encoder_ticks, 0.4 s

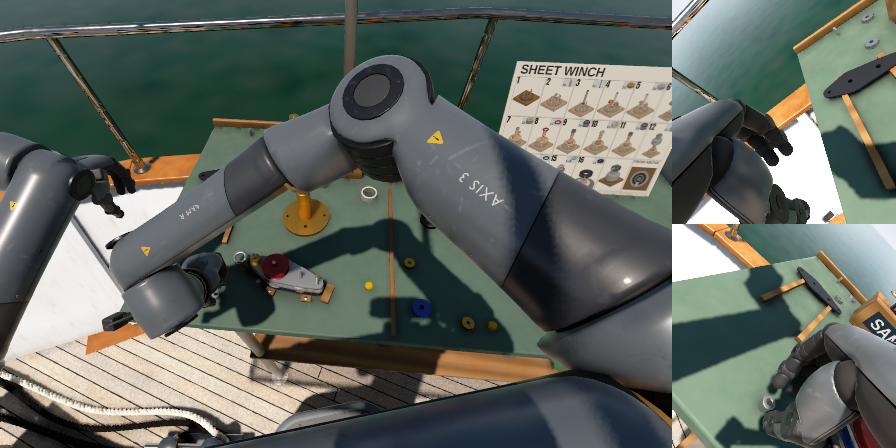R joints 99 1 -101 83 -121 72 -66, 407 190 44, 0 -1 -100, 100 -1 0, 24, tips 17 27 124, 25 67 124, 6 67 124, -13 40 66. L joints 14 46 -8 111 35 -78 24, 590 346 144, -1 2 -100, -100 0 1, 46, tips 17 -15 124, 26 -78 125, 6 -78 125, -13 -40 67. Torso joints 713. Base. Head -10 54. Camera 122 -13 608, 58 -10 -81, -17 -99 0
3173,2063,904,2990,675,2869,1293,24,17,27,124,25,67,124,6,67,124,-13,40,66,2205,2573,1959,3311,2451,1157,2325,46,17,-15,124,26,-78,125,6,-78,125,-13,-40,67,713,0,0,2048,1935,2662

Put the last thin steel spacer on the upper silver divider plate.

3165,2057,898,2974,671,2861,1289,25,17,26,124,25,67,125,6,68,125,-13,40,66,2206,2573,1959,3310,2451,1157,2325,47,17,-15,124,27,-77,125,6,-78,125,-13,-40,67,713,0,0,2048,1935,2662
